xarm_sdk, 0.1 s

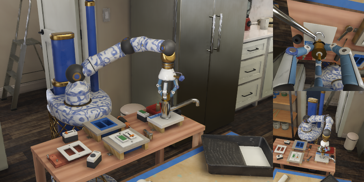R 462 349 173, -1 0 -100, -21 -98 0, 33, tips 0 -22 146, 21 14 145, -23 13 146. Base. Camera 1725 -484 787, -83 43 -36, 46 89 -1
arm.set_servo_cartesian([461.8, 349.0, 172.8, 180.0, 0.6, -12.4])
arm.set_gripper_position(197)
arm.move_thumb(0.0, -22.3, 145.5)
arm.move_index(20.8, 14.0, 145.1)
arm.move_middle(-22.8, 12.5, 145.6)
base.move(0.0, 0.0, 0.0)

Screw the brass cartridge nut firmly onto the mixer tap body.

arm.set_servo_cartesian([463.6, 349.0, 171.5, 179.7, 0.6, -40.2])
arm.set_gripper_position(108)
arm.move_thumb(0.0, 8.4, 127.6)
arm.move_index(-15.9, -7.6, 117.4)
arm.move_middle(14.5, -9.3, 118.2)
base.move(-0.1, -0.1, 0.0)
